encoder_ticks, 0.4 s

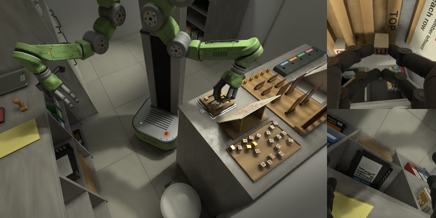R joints 7 -5 54 67 111 159 13, 503 -251 119, 0 0 -100, 0 100 0, 126, tips 18 -74 147, 18 74 147, -18 74 147, -18 -74 147. L joints 96 -48 77 75 92 -154 -146, 159 444 90, 43 -18 -89, 55 83 10, 13, tips 18 14 147, 18 -16 146, -18 -7 143, -18 7 143. Torso joints 731. Base. Camera 750 458 736, -52 -30 -80, -45 89 -4
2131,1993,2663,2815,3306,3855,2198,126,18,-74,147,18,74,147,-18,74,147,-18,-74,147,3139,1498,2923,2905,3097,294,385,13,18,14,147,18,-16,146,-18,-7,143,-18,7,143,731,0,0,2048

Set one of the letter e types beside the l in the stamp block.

2131,1993,2663,2815,3305,3855,2198,126,18,-74,147,18,74,147,-18,74,147,-18,-74,147,3138,1524,2884,2906,3076,316,369,1,18,9,145,18,-9,144,-18,-10,145,-18,10,145,731,0,0,2048
